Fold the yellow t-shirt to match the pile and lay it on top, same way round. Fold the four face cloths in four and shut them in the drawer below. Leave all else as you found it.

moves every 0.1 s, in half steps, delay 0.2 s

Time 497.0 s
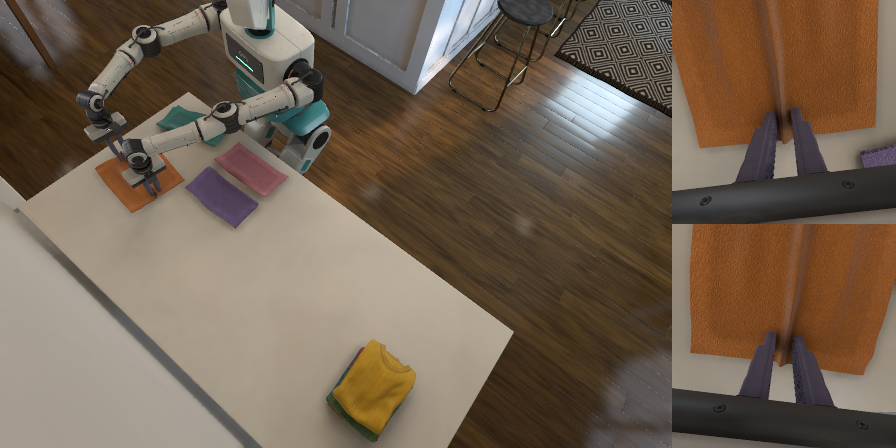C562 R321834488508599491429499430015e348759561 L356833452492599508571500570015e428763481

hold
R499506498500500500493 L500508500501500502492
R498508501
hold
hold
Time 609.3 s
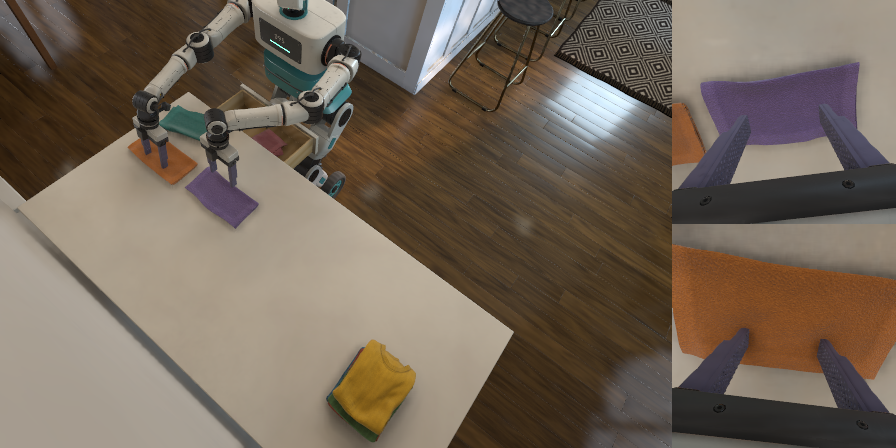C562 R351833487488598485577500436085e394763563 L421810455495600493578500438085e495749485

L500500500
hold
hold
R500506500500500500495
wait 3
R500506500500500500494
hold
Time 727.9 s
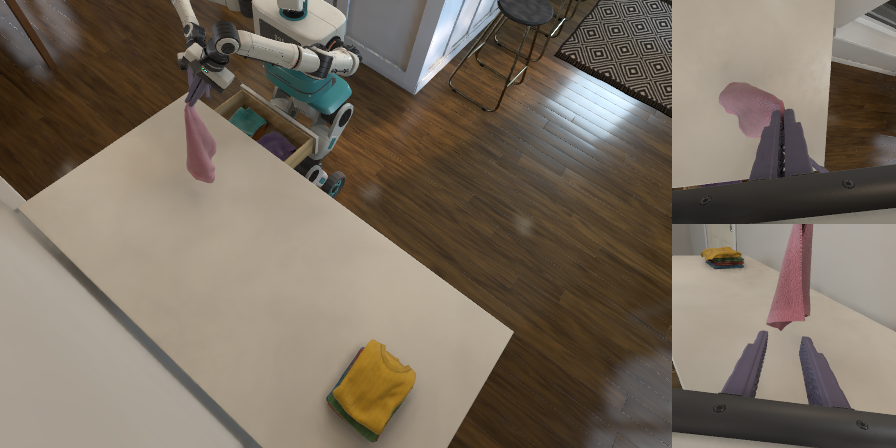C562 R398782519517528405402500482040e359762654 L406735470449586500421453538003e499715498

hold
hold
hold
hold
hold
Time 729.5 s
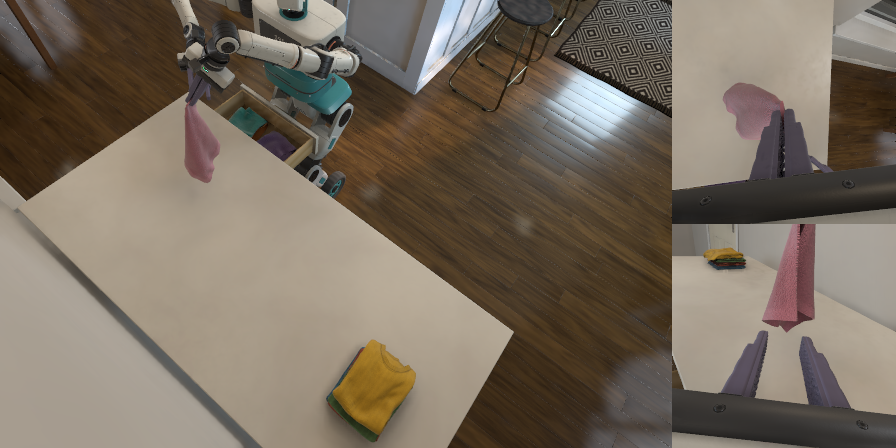C562 R397783520520527406402500479040e360762655 L407735471449586500423455545003e501714497

R501504504496494498500 L507502507494514499500e511502498
R502502506496494498500 L506500508493514500500
R503502505497492499500 L507500510493514500500
R503504505497492499500 L507498510493514500500
R502504503497494499500e501466497 L507500507493514500500
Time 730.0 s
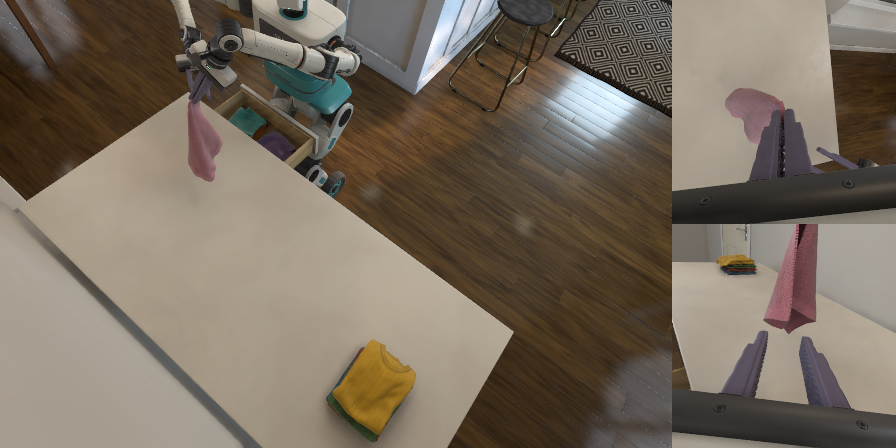C562 R398784522526523406404501473040e361759657 L409735473449586501429458556003e504714496

R504502502497494499500e499450488 L507500510494512499500
R502502503497494499500e502436484 L507500510494512499500
R495506506497496499500e504446488 L506500508493512500500
R496506508499494498500e503466491 L507498507493512500500
R499506506499494498500e501484494 L508500509493514500500
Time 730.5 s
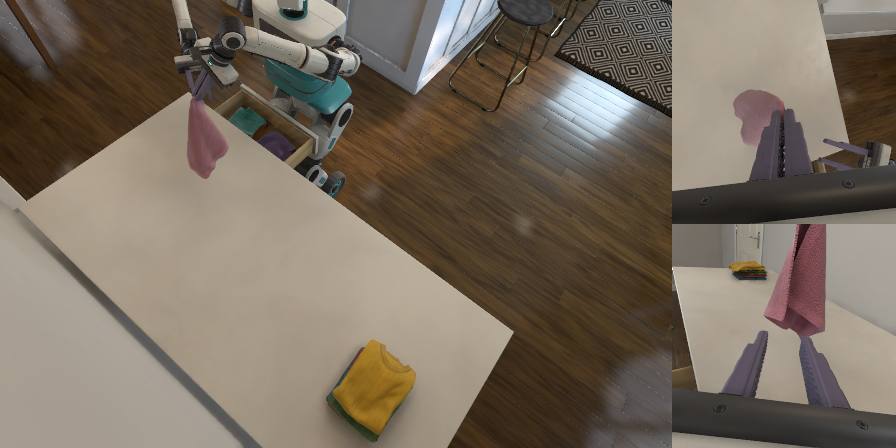C562 R398784523532520407405500468040e361746654 L411735476450586502436462567003e507714495

R502504506497494499500e501494497 L507500510493514500500
R501504504497494499500e500500500 L507500510493514500500
R499504506497492499500e499502496 L507498510494514499500
R502506506497492499500 L506500508494514499500
R502504506499494498500e500504500 L506500508493512500500
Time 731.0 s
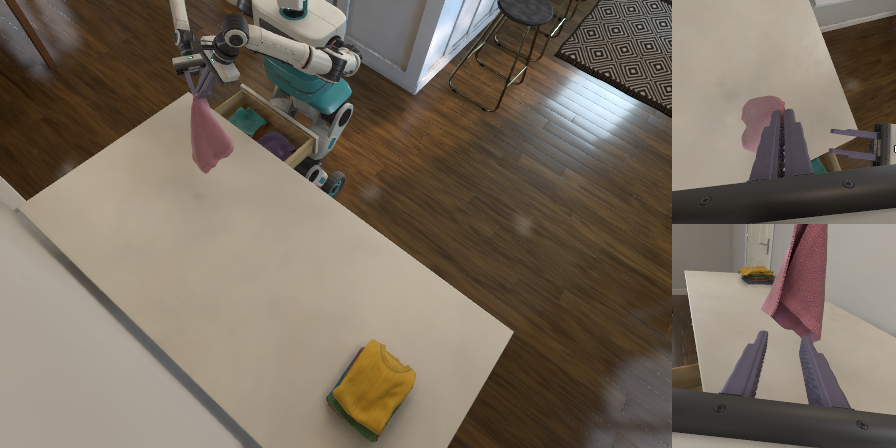C562 R398786524537518409407500462040e361744654 L413735478450587502445467577003e509714494

R501504504499494498500e499506498 L508500509493512500500
R501504504497494499500e498504501 L507500510493514500500
R501504504497494499500e499504498 L506500508493514500500
R501504504497494499500 L506500508494514499500
R501502504497494499500 L504498507496508498500
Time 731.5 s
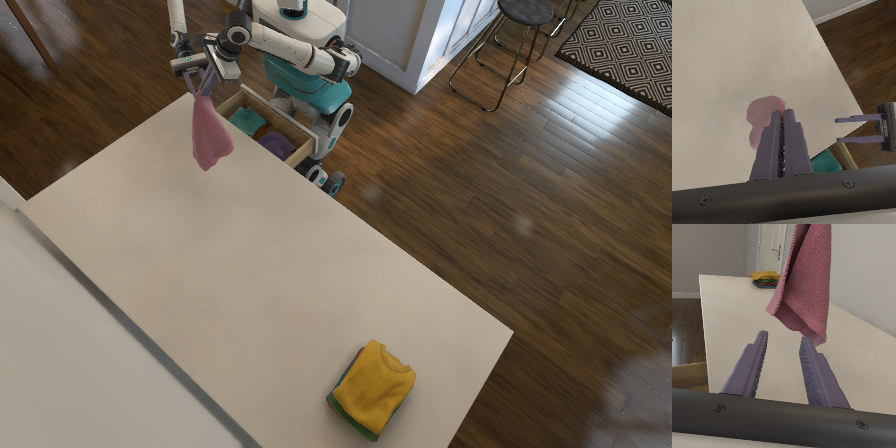C562 R398787526544515411410500456040e361745653 L415735481450587502456473586003e511714494

L502500503
hold
hold
hold
L500500500498502501500
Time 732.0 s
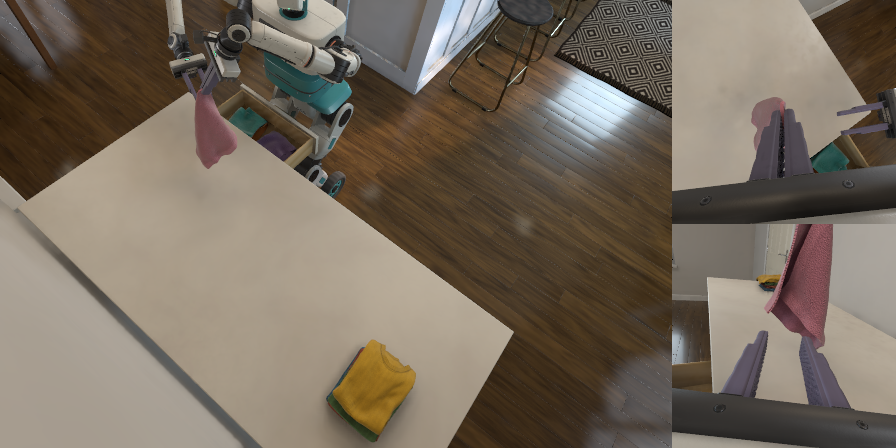C562 R398787526546514412412500453040e361745653 L415735482451587502459475588003e511714494

hold
hold
hold
hold
hold
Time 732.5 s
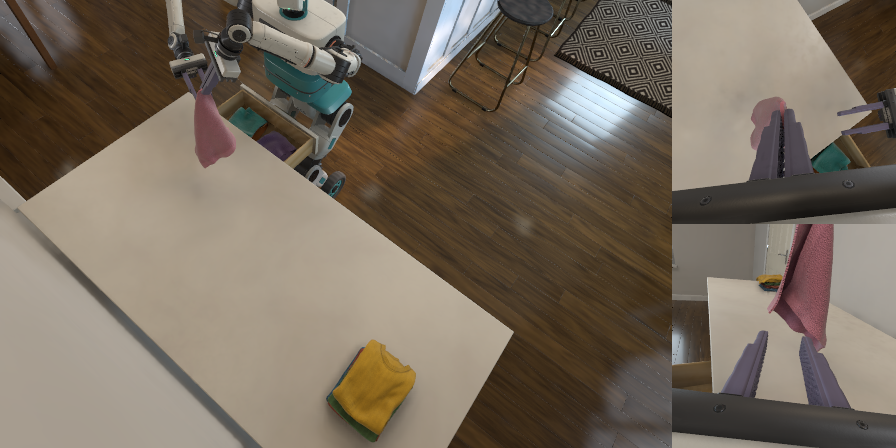C562 R398787526546514412411500453040e361745653 L415735481451587502460475588003e512714494

hold
hold
hold
hold
hold
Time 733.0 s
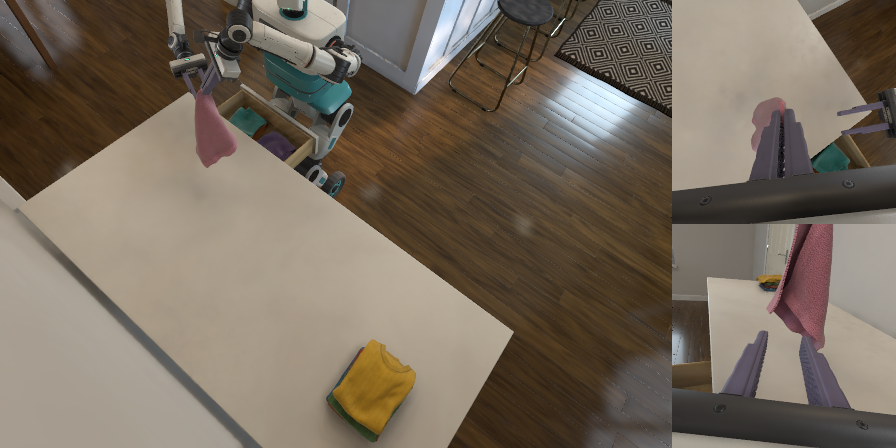C562 R398787526546514412411500453040e361745653 L415735481451587502460475588003e512714494

hold
hold
hold
hold
hold
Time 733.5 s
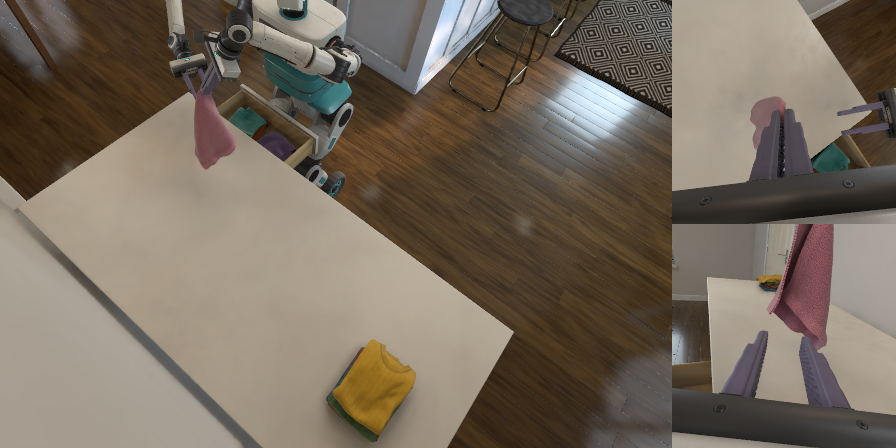C562 R398787526546514412411500453040e361745653 L415735481451587502460475588003e512714494

hold
hold
R494502495499494498500
R490506490496488498500
R489508488495484496500e490498463
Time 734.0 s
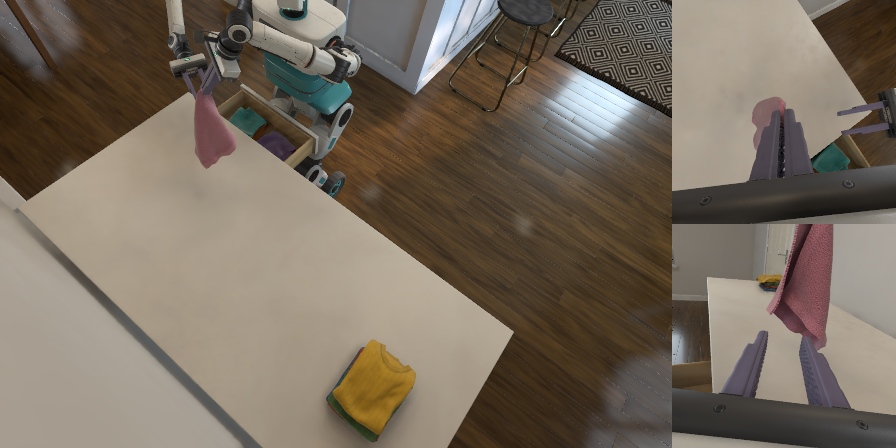C562 R398787526548513413412500452040e360744651 L415735482451587502460475588003e512714494

R489506488495484496500e490504461
R488506489496484498500e491504462
R489506488496484498500e492506460
R489508488497486495500e493508461
R489508488497486495500e494512458
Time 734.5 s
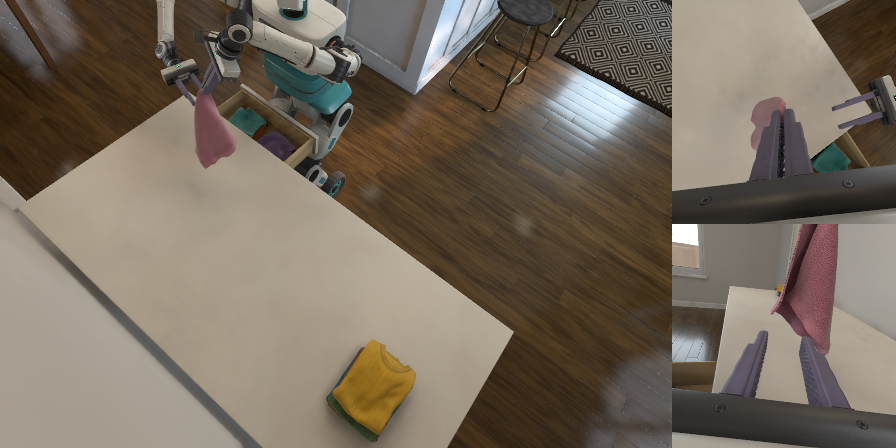C562 R394789522562508422422500438040e358745640 L415735481451587502460475588003e512714494

R489506488496484498500e495514460
R488506489496484498500e496514459
R488506489495486496500
R489506488495486496500
R489506488498486497500
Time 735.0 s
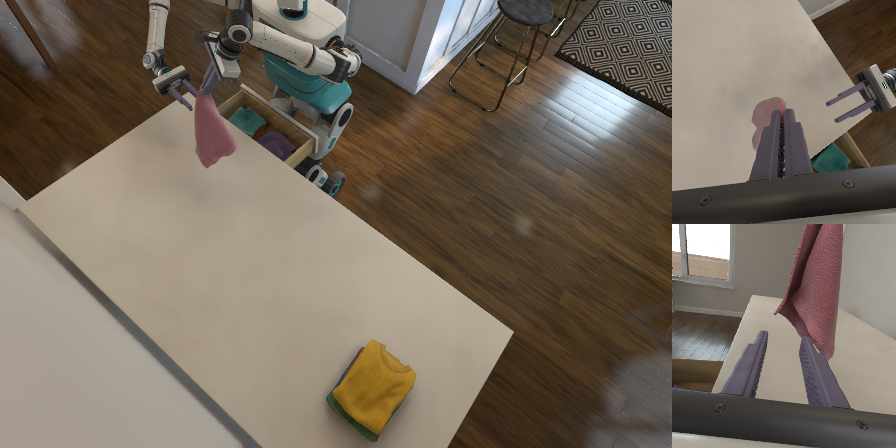C562 R391791519573503432432500427040e356748628 L415735481451587502460475588003e512714494

R490506490498486497500
R496504493496492498500
hold
R500500500500500500500
hold
